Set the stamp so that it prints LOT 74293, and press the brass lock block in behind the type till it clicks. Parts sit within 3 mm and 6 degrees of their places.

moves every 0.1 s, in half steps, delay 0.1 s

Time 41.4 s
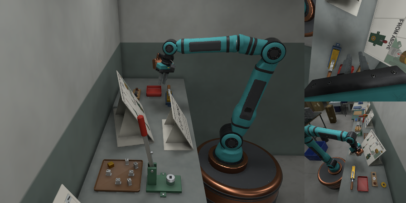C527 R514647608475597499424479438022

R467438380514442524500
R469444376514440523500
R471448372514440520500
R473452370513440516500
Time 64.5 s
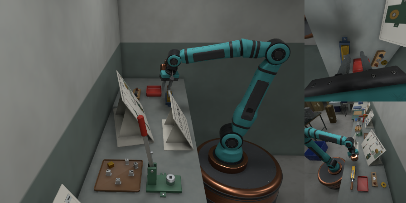C527 R522663622478595522406485468025

R458448376491444522500
R460452375493444519500
R460460370495444516500
R460466367497444510500
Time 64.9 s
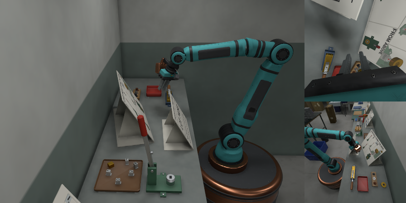C527 R514653599460592507426473439025

R462476363502446507500
R463484363505446506500
R468488360506446505500
R472490359507446503500
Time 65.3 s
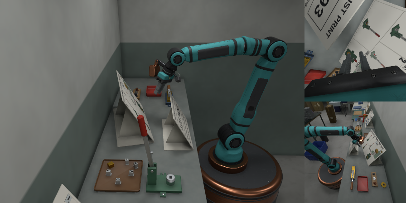C527 R507649574456590495452472417025

R474488358508448503500
R474488359509450505500
R474488357508450506500
R473490356508452506500
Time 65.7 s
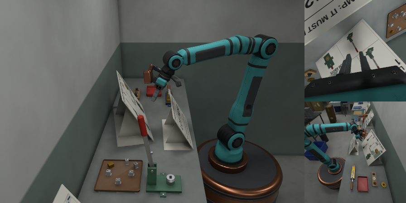C527 R502647549457589487482478404025

R469498355507452507500
R466506356507454508500
R463520360508458506500
R462528360511460507500
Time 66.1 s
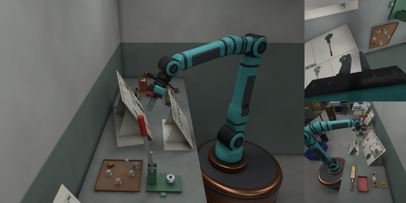C527 R496647522459589480512483402025

R458540364511464506500
R457550366511466506500
R456562374510468507500
R458574378510470508500
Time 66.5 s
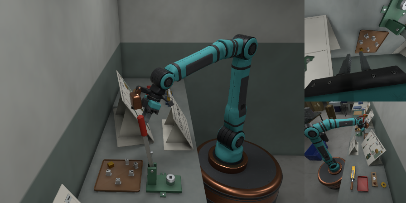C527 R488655497460589478534492406025

R463586393508472507500
R467594408504476506500
R475592434502482505500
R485584457500486504500
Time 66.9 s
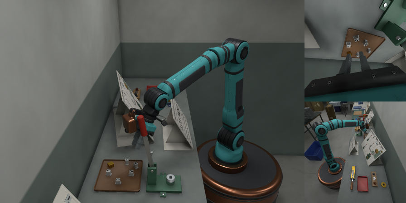C527 R481671478461589476550499413025

R493564480
R497542493499494502500
R500520500
hold
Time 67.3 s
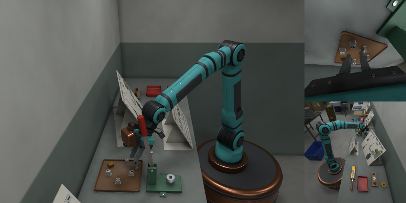C527 R479683474460588474554500416025

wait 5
R501496503
hold
hold
hold
R503508502
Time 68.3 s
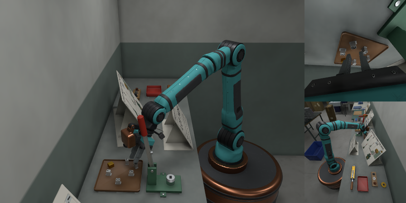C527 R479683474460588474555499416025

R503518502501500503500
R503530502
R501532503
R501526503
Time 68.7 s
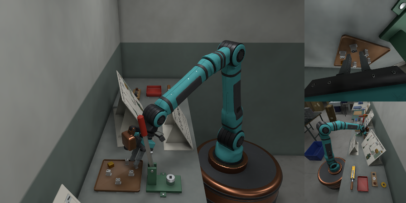C527 R480687474459588474555500416025

R501518503
R503508502
hold
R502498501
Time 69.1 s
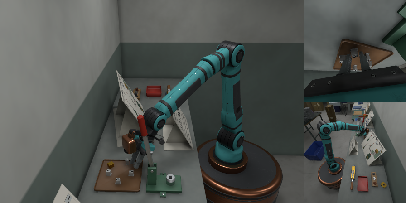C527 R479691474459588474555500416025

hold
R502498501500500500485
hold
hold
hold
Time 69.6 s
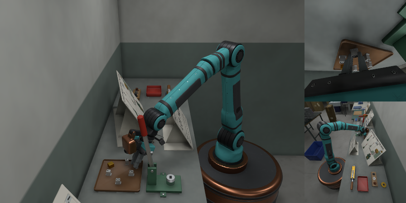C527 R480691474460588474555500416016

R502492501
R502484501500500500493
R502470501
R501458503
R501456503
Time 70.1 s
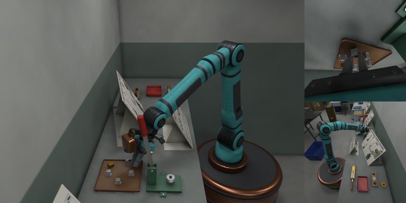C527 R480689474460588474555500416016

R501462503
R502474501
hold
hold
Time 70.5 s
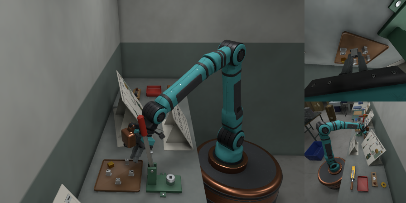C527 R479682474460588474555500416016

R502496501
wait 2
R502482504500498500500
R505466508501494498500
R510436521504488498500
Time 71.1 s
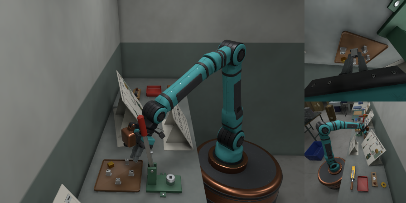C527 R479681474460588474555501416016

R519414539507484497500
R532402569508480499500
R541404596510476500500
R547416617512474504500
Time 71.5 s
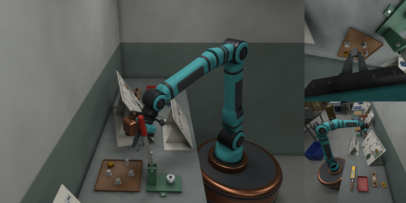C527 R482668480463589474562503422016

R550430628513474506500
R550446636514474511500
R547456641517474512500
R544468646520474514500
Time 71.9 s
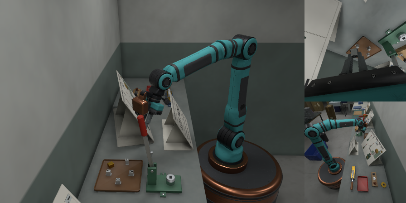C527 R491655503464590474574511434016

R537478650521476514500
R531490653523476511500
R526496656524478508500
R521500656525480506500
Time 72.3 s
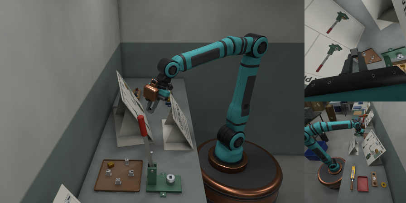C527 R498650530460589479583524449016

R516500658523480505500
R516498657524482504500
R518494658526482504500
R526494657525484503500
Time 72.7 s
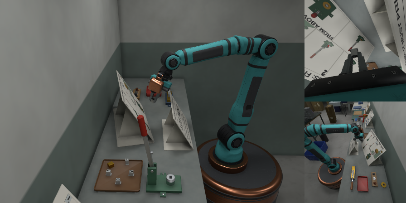C527 R501650558460590486588533465016

R534500656523484498500
R542512650515484489500
R548526644507484480500
R549538630494484475500
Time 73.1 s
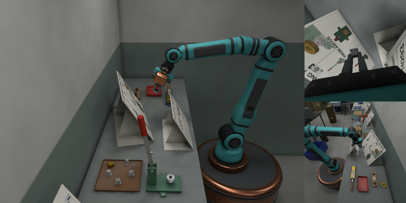C527 R507650587462592493591536480016

R552544616486484470500
R554552607477484469500
R555556601471486468500
R554564598466488472500
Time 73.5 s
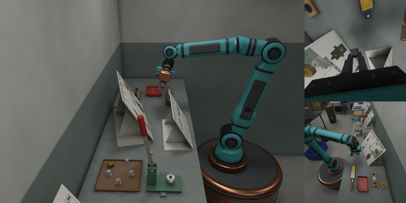C527 R518659611481596479598517489016

R554572595463490476500
R550574584466492481500
R544570569473494488500
R531560546483496493500
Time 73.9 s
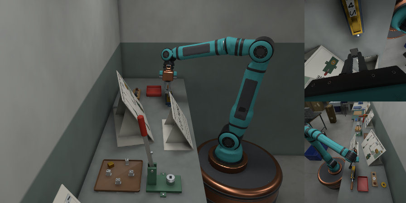C527 R526670626494591459600503493016

R520546527492496497500
R509528512
R504514504
R502504500
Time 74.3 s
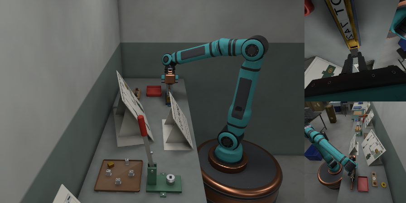C527 R530679632498588452600499495016

hold
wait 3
R500498496
hold
hold
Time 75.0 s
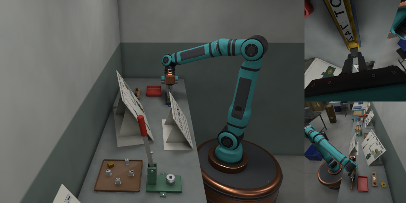C527 R530680632498588452600499495016

hold
R504502500500500502500
R504508500
R504514500
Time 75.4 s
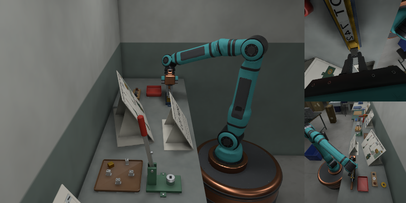C527 R530681632498588452600500496016

R502518498
R502516498
R502514500
R502510502
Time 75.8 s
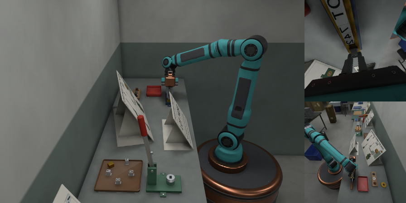C527 R530684632498588452600500495016

R502506506
R505500516
R505500528
R504500536500500500500
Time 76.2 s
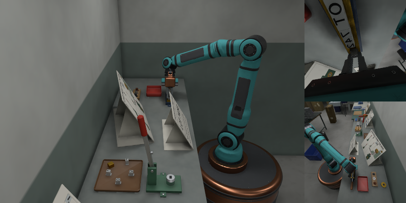C527 R530685634498588452600500496016

R504500538
R503500532
R503500522
hold
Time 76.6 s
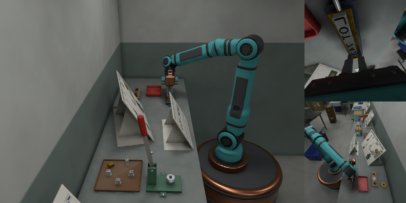C527 R531685640498588452600500496016

hold
hold
R502500500500500500515
R502500502500500500511
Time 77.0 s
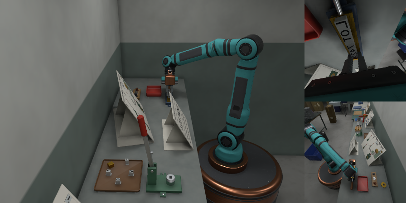C527 R531685641498588452600500496018

hold
hold
R502490498
R502476498
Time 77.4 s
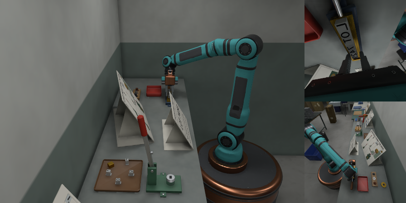C527 R531685641498588452600500496027

R497456486504502500500
R491434468508504498500
R479420441518506501500
R467418416530508504500
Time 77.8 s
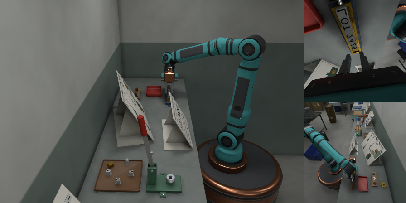C527 R529677638498589455600500494027

R461424398537512512503
R460432395538516519500
R460440397534518525495
R462446398530518529500
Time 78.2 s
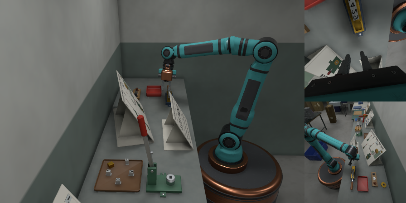C527 R522663620488597477599509487029

R459448399525520531500
R458448392515522532500
R453448383508524531500
R452454369498526525500
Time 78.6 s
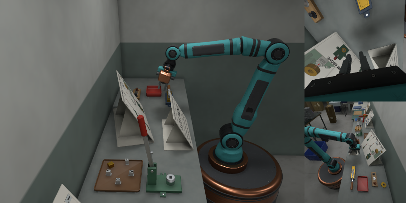C527 R514654601469595494593529477025

R452462362486526518500
R455472355478526509500
R462480352474526504500
R471488347471528500500
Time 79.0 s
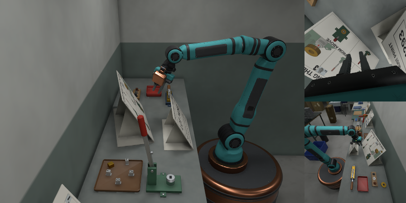C527 R506647576459591494584535459025

R476494346471528497500
R482498345472528496500
R482502345472528495500
R481506346472530493500
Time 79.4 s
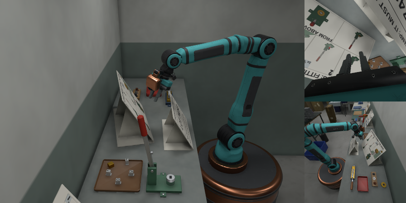C527 R501646548459590487575525439025

R475514348472530492500
R471522351475532491500
R465530354478532488500
R458540362483534489500
